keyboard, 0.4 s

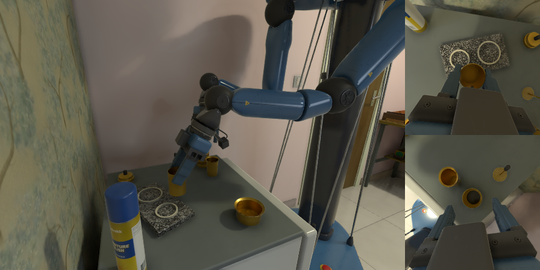R 5 257 724, -9 91 -39, -97 0 24, 78. L -71 266 468, -50 85 -16, -31 -1 95, 46. Base. Camera 361, 0 32 95, 100 1 0

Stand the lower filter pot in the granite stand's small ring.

L> a22 f16 s40 e2 x9
